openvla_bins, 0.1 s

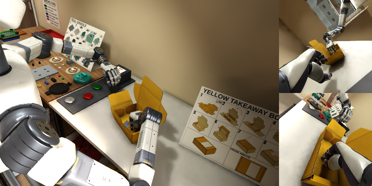R -29 180 1041, -10 74 67, -42 -64 64, 0, tips 14 46 122, 23 50 126, 4 49 125, -12 51 122, -27 53 109. L -162 -52 1193, 28 95 13, -51 3 86, 40, tips 15 -19 124, 21 -75 126, 4 -74 126, -13 -73 122, -28 -74 109. Base. Camera 1575, 6 -81 -59

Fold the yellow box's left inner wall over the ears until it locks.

128 128 128 128 128 128 0 128 128 128 128 128 128 128 128 128 128 128 128 128 128 128 129 133 129 126 129 127 88 128 128 128 128 129 128 128 128 128 128 128 128 128 128 128 128 128 128
